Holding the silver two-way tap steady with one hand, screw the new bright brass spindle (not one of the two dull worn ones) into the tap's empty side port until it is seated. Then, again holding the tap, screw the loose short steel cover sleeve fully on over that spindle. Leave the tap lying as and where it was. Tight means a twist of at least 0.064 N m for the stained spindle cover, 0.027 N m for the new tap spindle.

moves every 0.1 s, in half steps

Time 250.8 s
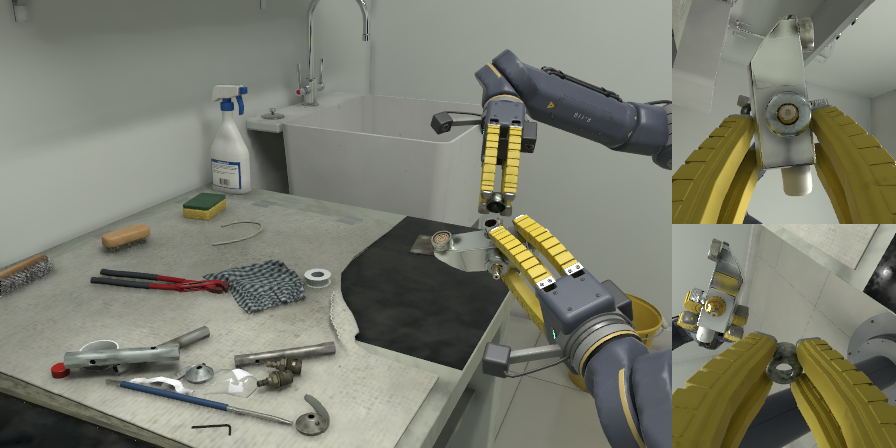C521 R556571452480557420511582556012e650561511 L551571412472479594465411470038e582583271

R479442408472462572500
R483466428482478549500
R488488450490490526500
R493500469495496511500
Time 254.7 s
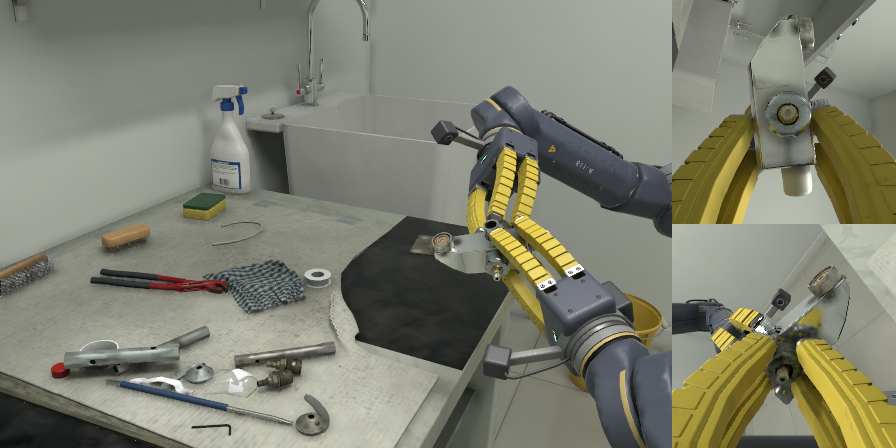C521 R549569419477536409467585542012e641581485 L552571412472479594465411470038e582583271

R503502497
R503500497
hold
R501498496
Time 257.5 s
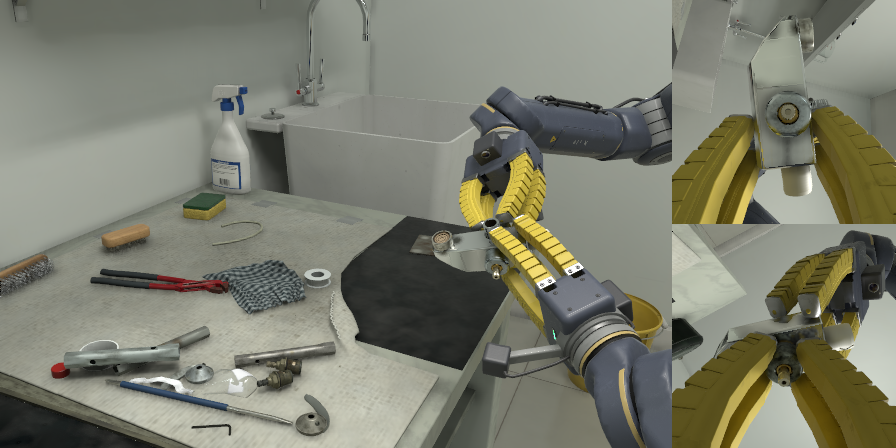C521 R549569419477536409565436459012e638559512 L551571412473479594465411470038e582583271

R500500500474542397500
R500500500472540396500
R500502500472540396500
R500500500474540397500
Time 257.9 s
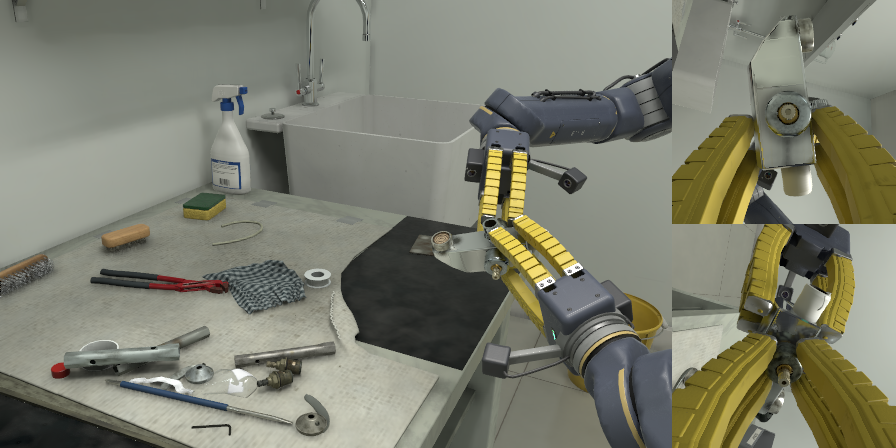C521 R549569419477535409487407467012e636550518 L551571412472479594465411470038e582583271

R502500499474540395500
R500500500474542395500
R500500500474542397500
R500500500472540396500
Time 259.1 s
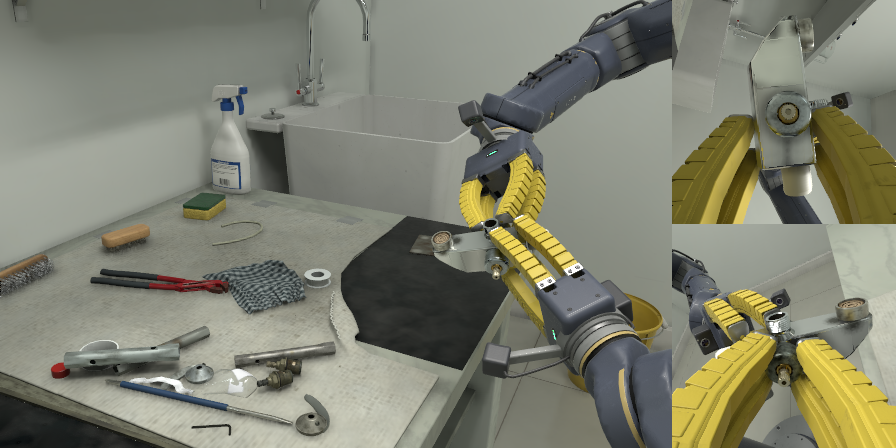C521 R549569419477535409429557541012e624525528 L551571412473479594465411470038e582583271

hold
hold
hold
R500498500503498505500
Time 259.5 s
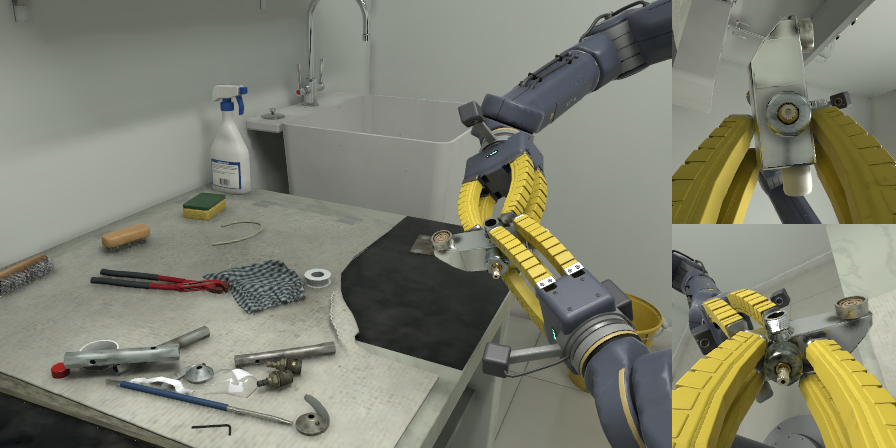C521 R549569419477535409428557541027e624525528 L551571412472479594465411470038e582583271

R500500498509486531500
R499500496515474563500
R500502498522466586500
R500500500525462599500
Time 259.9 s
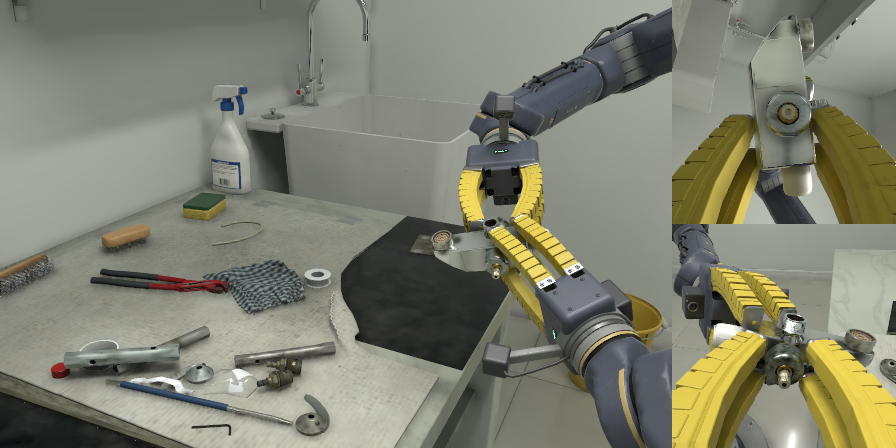C521 R549569418477536409404508527027e627531527 L551571412472479594465411470038e582583271

R500500500526460603500
R500500500526460603500
R500500498526460603500
R500500498526460603500
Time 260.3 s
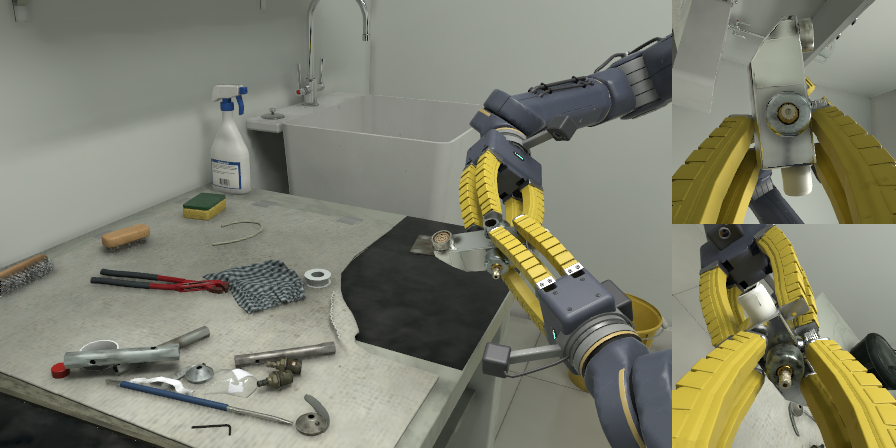C521 R549569418477536409419442498027e632541523 L551571412472479594465411470038e582583271

R500500500527460601500
R500500500527460601500
R500500500526460603500
R500500498526458603500
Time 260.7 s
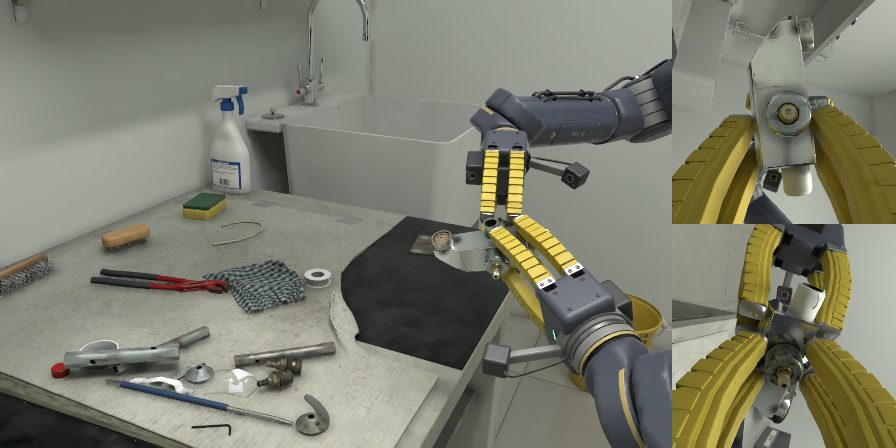C521 R549569418477535409498407464027e636551517 L551571412472479594465411470038e582583271

R500502500526460603500
R500500500526460603500
R500500498526460603500
R500500498526460603500
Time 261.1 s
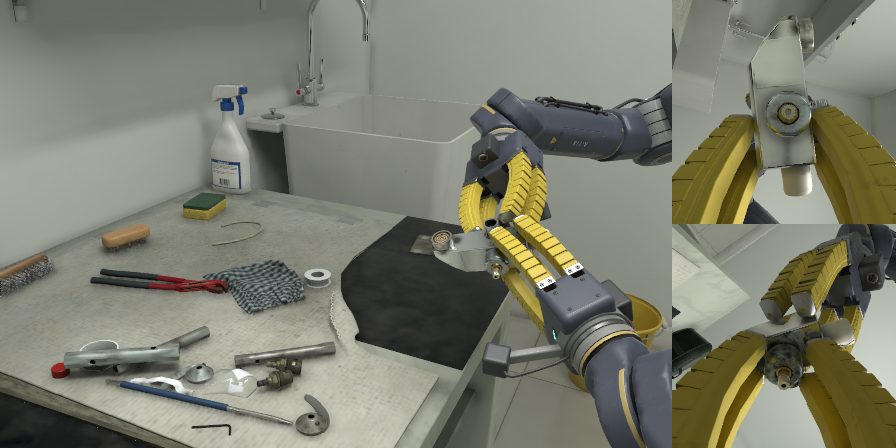C521 R549569418477535409573444460027e638559511 L551571412472479594465411470038e582583271

R500500498526460603500
R500500500527462599500
R500500500523468582500
R500500500516476561473
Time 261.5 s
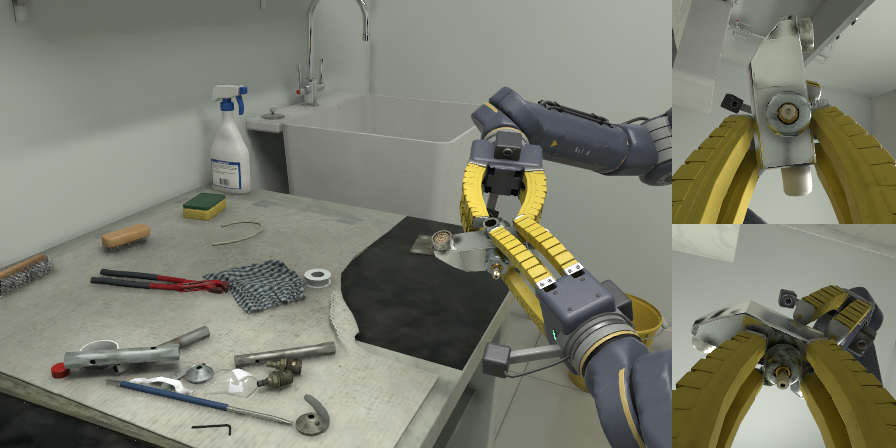C521 R549569418477536409597510479027e640566505 L551571412472479594465411470038e582583271

R500500500508486535500
R500500500
hold
hold
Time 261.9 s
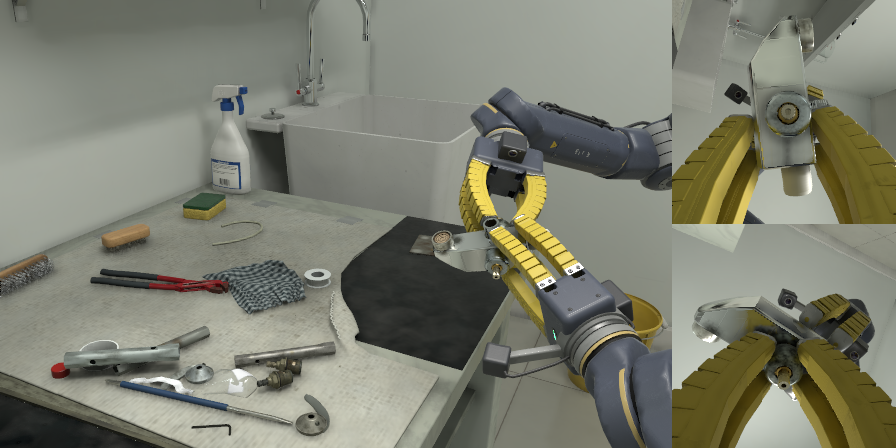C521 R549569418477535409597520483014e640567504 L552571412473479594465411470038e582583271

hold
hold
hold
hold
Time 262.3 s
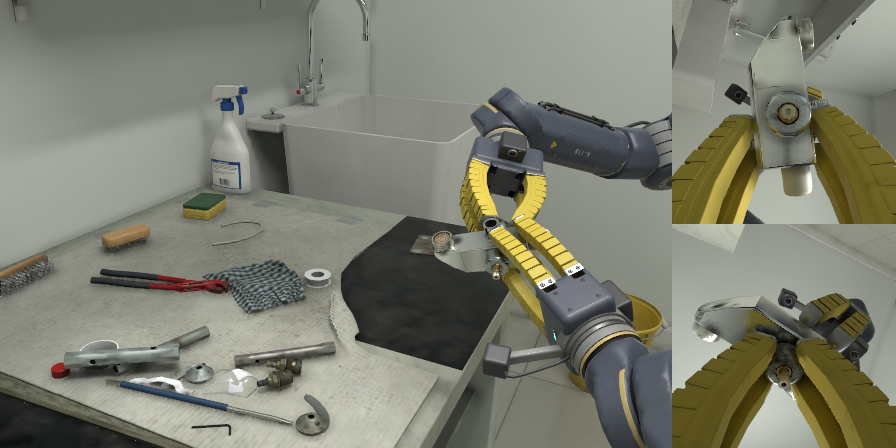C521 R549569418477535409597520483012e640567504 L552571412473479594465411470038e582583271

R500500498492512467500
R500500498483526434500
R500500498478534412500e494474525
R500502498475538401500
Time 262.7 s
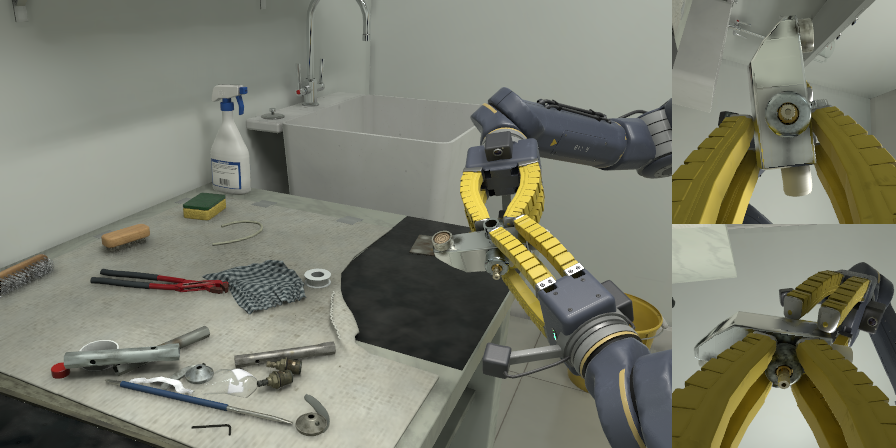C521 R549569418477535409588467465012e639563508 L552571412472479594465411470038e582583271

R500502498473540399500
R500500500474540397500
R500500500474540397500
R500500498474540397500
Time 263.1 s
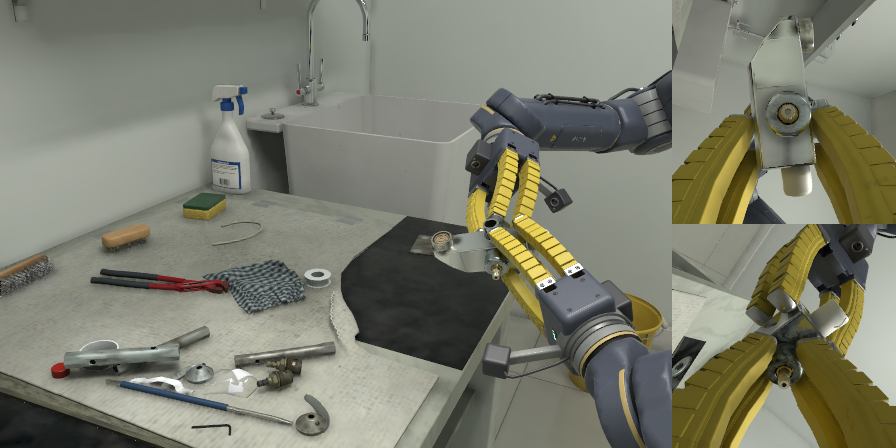C521 R548569418477535409525412459012e637555514 L551571412472479594465411470038e582583271

R500500498474540397500
R500500498474540397500
R500502500474540397500
R500502498474540397500
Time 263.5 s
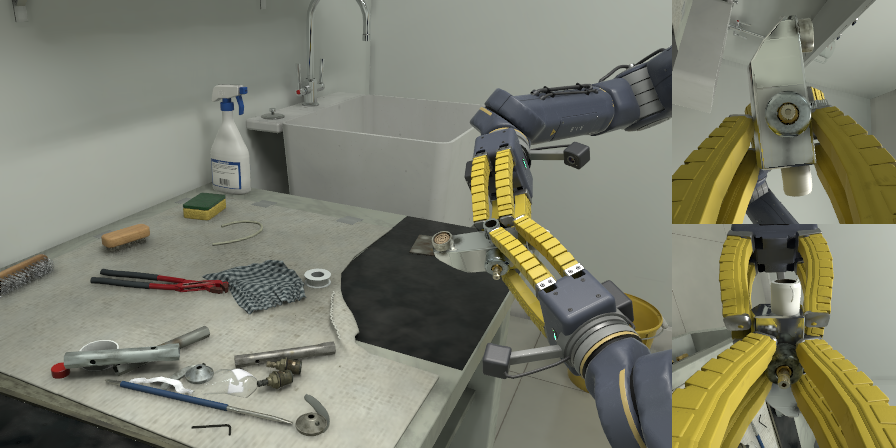C521 R549569418477536409445418482012e634546520 L551571412472479594465411470038e582583271

R500500498474540397500
R500500498474540397500
R500500500474540397500
R500500498474540397500
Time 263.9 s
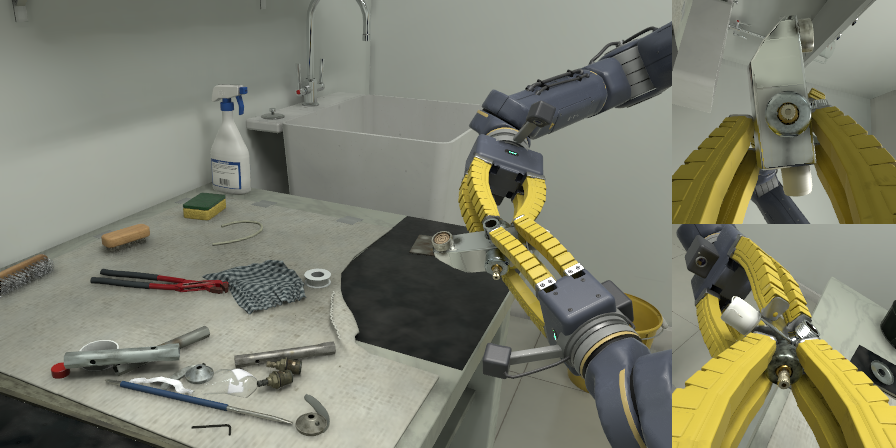C521 R549569418477536409403481517012e630537524 L551571412472479594465411470038e582583271

R500500498474542397500
R500500498475540401500
R500502500477532416500
R500502500484524439517
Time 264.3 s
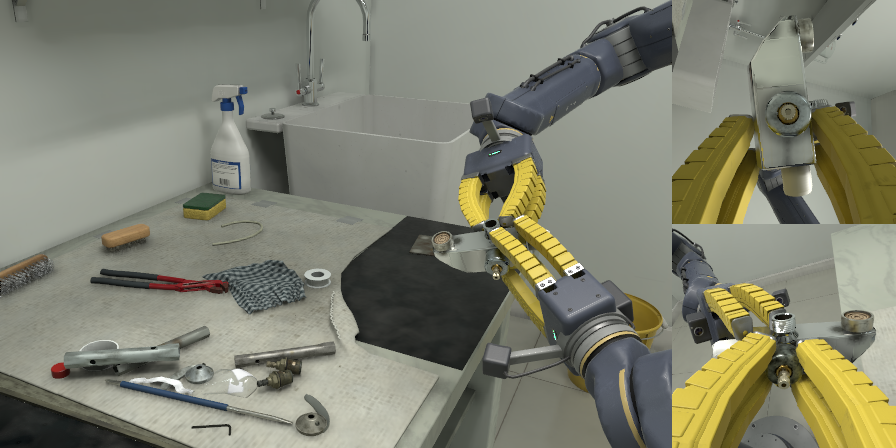C521 R548569418477535409422549539012e625528527 L551571412472479594465411470038e582583271

R500500498492514467500
R500500498497504489500
hold
hold
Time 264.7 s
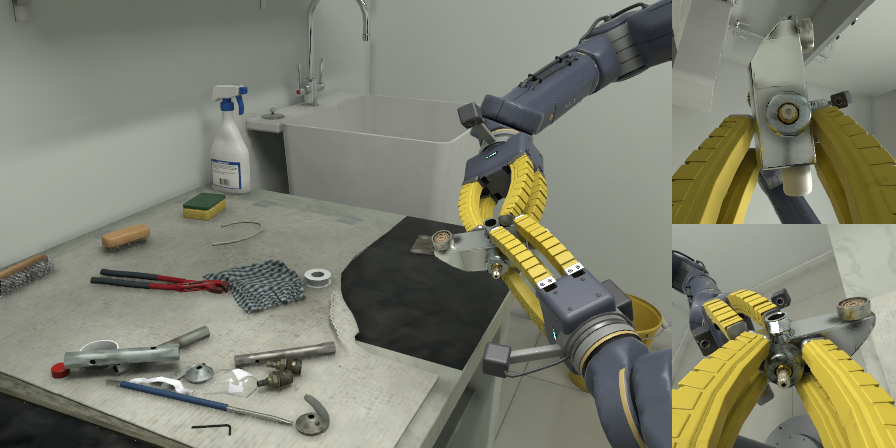C521 R549569418477535409429557540027e624526528 L551571412472479594465411470038e582583271

hold
R500500500502498507500
R500500500508488533500
R500500500517476564500
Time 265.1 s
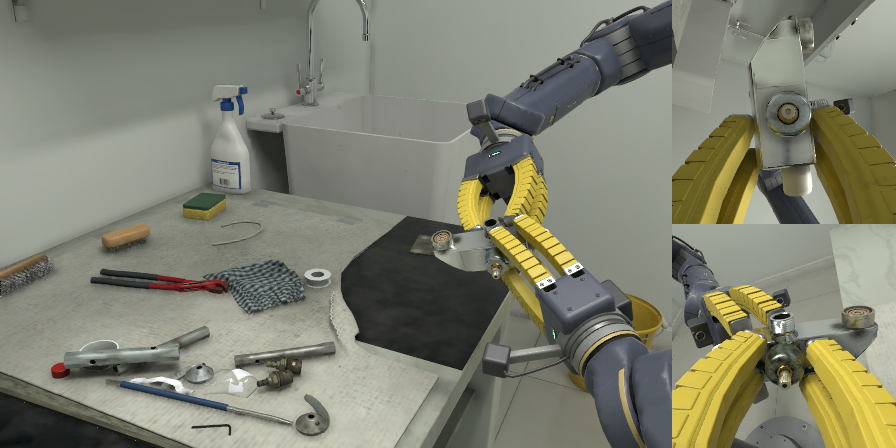C521 R549569418477535409418542538028e625527527 L551571412472479594465411470038e582583271

R500500500522466586500
R500498500526462597500
R500500500527460601500
R500500500526458603500
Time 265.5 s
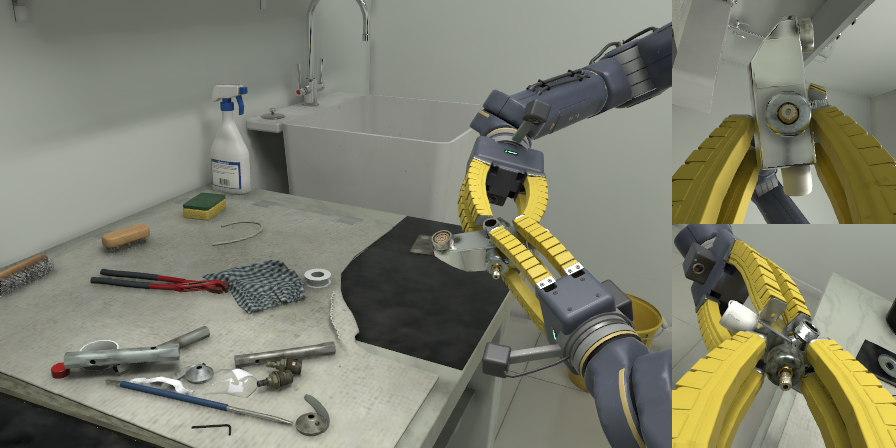C521 R549569418477536410406469511028e630537524 L551571412472479594465411470038e582583271

R500500500526460603500
R500500500526460603500
R500500498526460603500
R498500500526460603500
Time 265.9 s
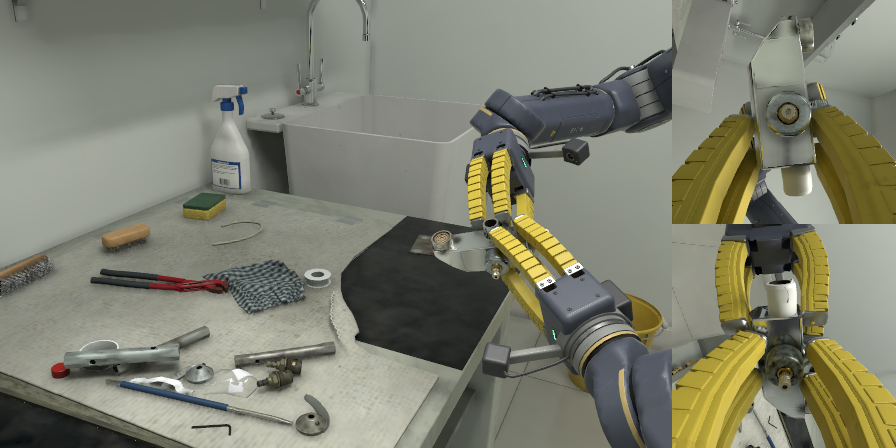C521 R549569418477536410457413477028e634547520 L551571412472479594465411470038e582583271

R500500500526460603500
R500500500527460601500
R500500500527460601500
R500500498526458603500
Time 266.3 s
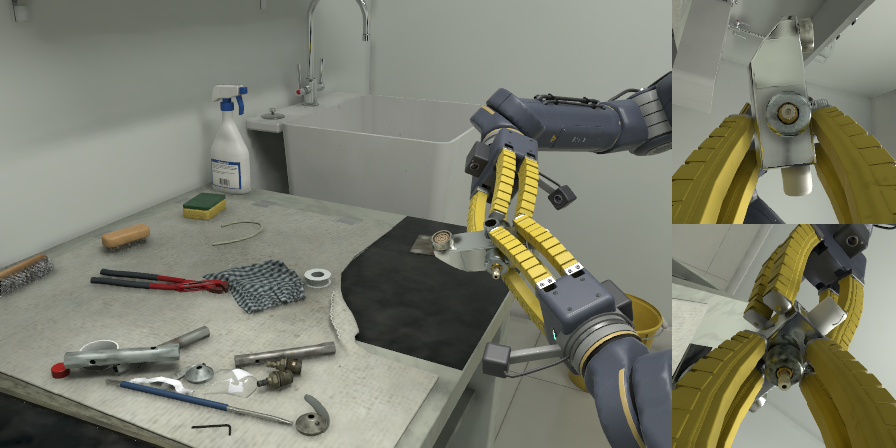C521 R549569418477536409538418458028e637555514 L551571412472479594465411470038e582583271

R500500498526458603500
R500500500526460603500
R500500500526460603500
R500500498527462601500
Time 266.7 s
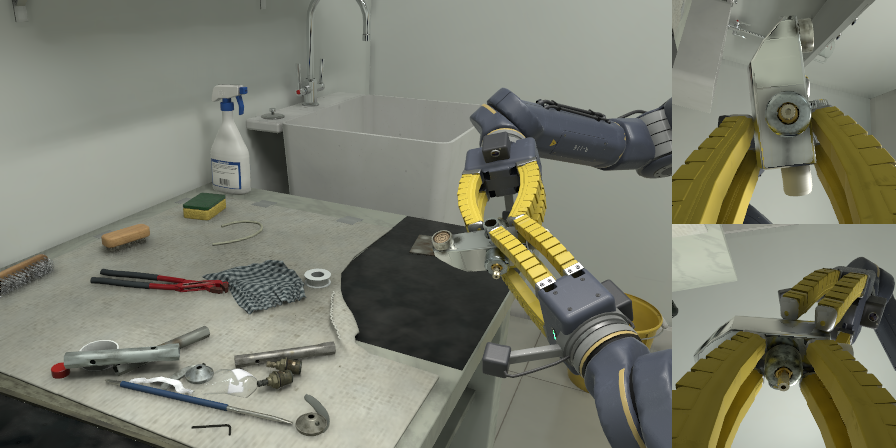C521 R549569418477535409593480469028e639563508 L551571412472479594465411470038e582583271

R500500498523468584500
R500500500516476561472
R500500500508486533500
R500500500503496511500
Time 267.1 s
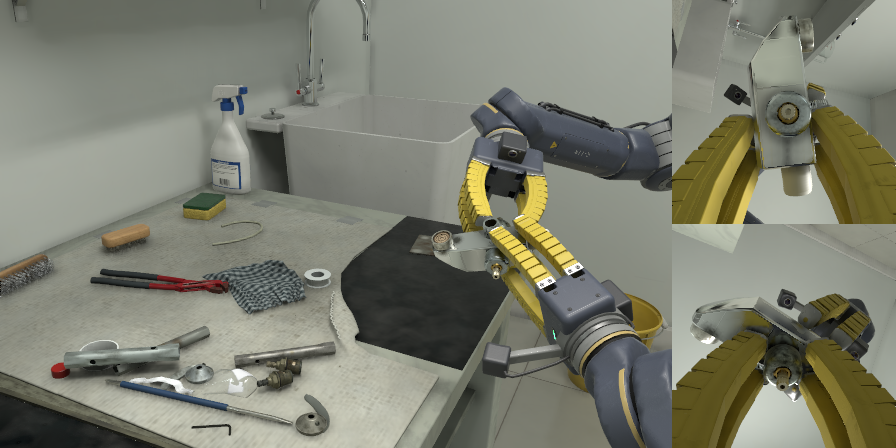C521 R549569418477536409597520483022e640568503 L551571412472479594465411470038e582583271

hold
hold
hold
hold
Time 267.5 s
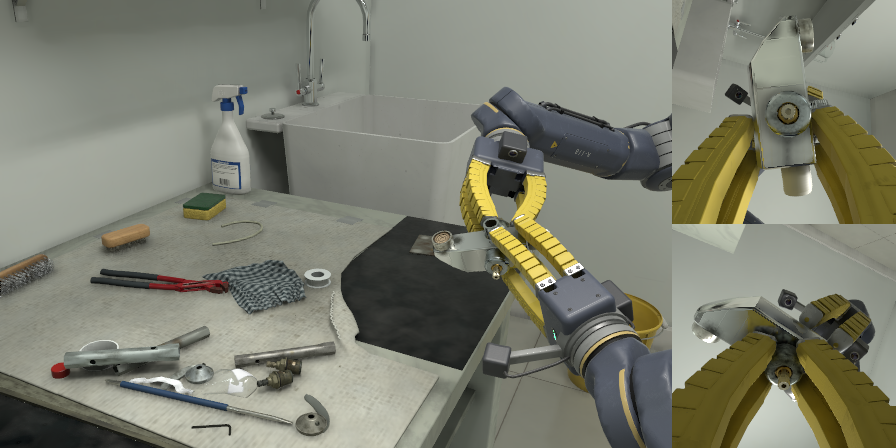C521 R549569418477536410597520483012e640568503 L552571412473479594465411470038e582583271

hold
hold
R500500498492512467500
R500500498481526434500
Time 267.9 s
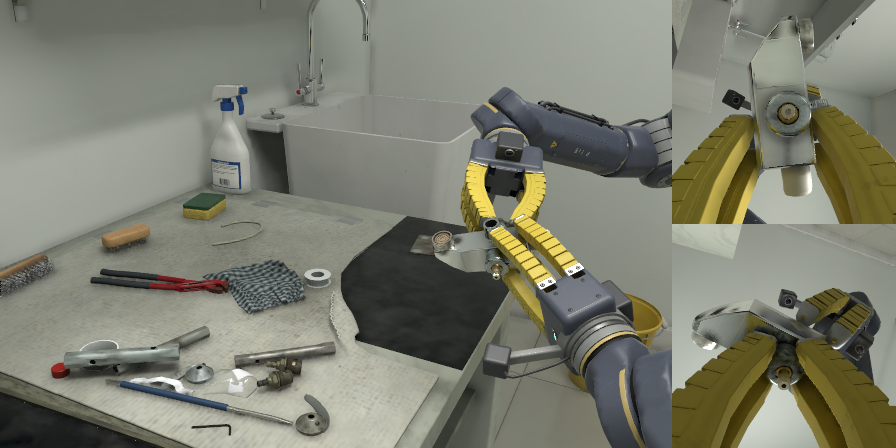C521 R549569418477536409597502476012e640567504 L551571412472479594465411470038e582583271

R500500500478534414500e494474525
R500500500474538403500
R500500498474540397500
R500502498474540397500
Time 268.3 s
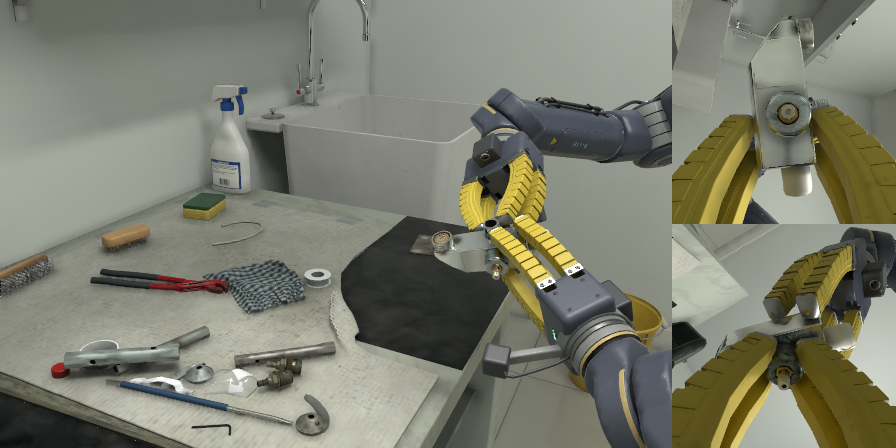C521 R548569418477536409562434458012e638560511 L551571412472479594465411470038e582583271

R500500498474540397500
R500500500474540397500
R500500500474540397500
R500502500474540397500
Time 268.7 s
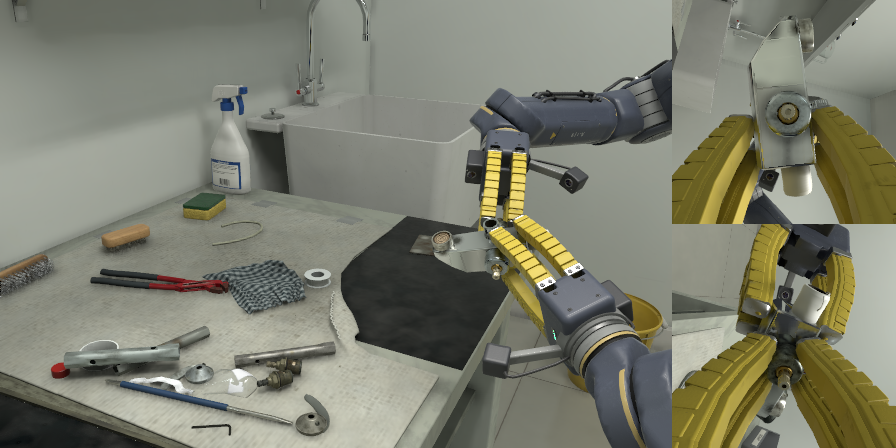C521 R548569418477536409484407467012e635551517 L551571412472479594465411470038e582583271

R500502498474540397500
R500500498474542397500
R500500498474540397500
R500500500474540397500
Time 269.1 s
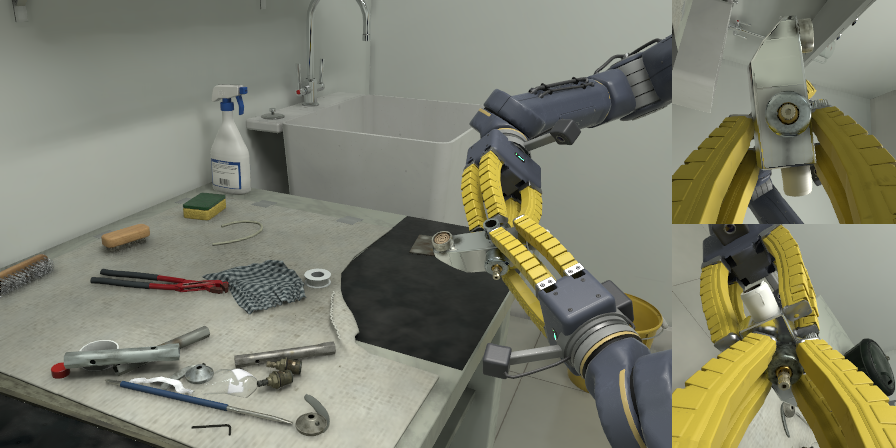C521 R548569418477536410423437495012e632542522 L551571412472479594464411470038e582583271

R500500500472540396500
R500500498472542396500
R500500498473542393500
R500500498474540397500
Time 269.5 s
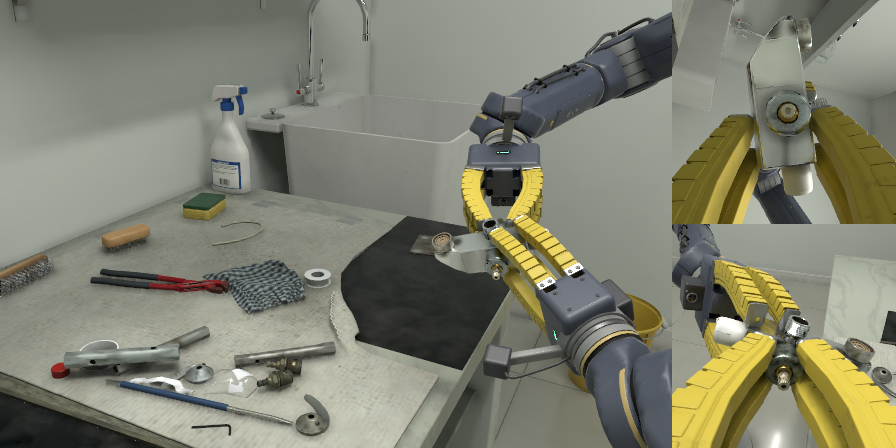C521 R549569418477536409407519531013e628533526 L551571412473480594462412470038e582583271

R500500500478534412500
R500500500484526432500
R500500500491516461500
hold
